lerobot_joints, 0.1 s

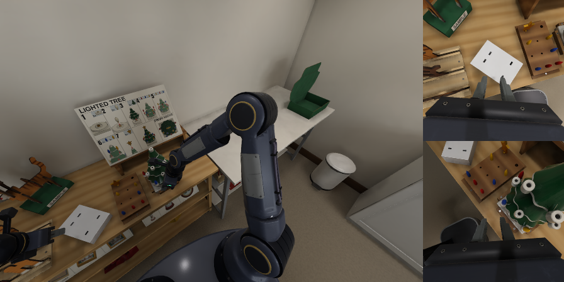R joints -19 39 4 112 -1 18 -48, 436 28 118, 17 44 -88, 93 -37 0, 29. L joints 52 10 14 118 6 22 -57, 392 418 143, 44 -6 -90, -14 -99 0, 28. Torso joints 525. Base. Camera 46 -32 740, 64 -29 -71, -41 -91 0
{"right_j1.pos": -18.7, "right_j2.pos": 38.6, "right_j3.pos": 4.3, "right_j4.pos": 112.1, "right_j5.pos": -0.9, "right_j6.pos": 17.8, "right_j7.pos": -47.7, "right_grip.pos": 26, "left_j1.pos": 52.1, "left_j2.pos": 9.6, "left_j3.pos": 13.8, "left_j4.pos": 118.4, "left_j5.pos": 6.3, "left_j6.pos": 22.3, "left_j7.pos": -56.9, "left_grip.pos": 26, "t1.pos": 524.5, "forward.pos": 0.0, "left.pos": 0.0, "turn_left.pos": 0.0}

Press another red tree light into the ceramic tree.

{"right_j1.pos": -25.4, "right_j2.pos": 44.5, "right_j3.pos": 3.8, "right_j4.pos": 108.5, "right_j5.pos": -1.3, "right_j6.pos": 16.5, "right_j7.pos": -44.4, "right_grip.pos": 26, "left_j1.pos": 52.1, "left_j2.pos": 9.6, "left_j3.pos": 13.8, "left_j4.pos": 118.4, "left_j5.pos": 6.3, "left_j6.pos": 22.3, "left_j7.pos": -57.0, "left_grip.pos": 26, "t1.pos": 524.5, "forward.pos": 0.0, "left.pos": 0.0, "turn_left.pos": 0.0}
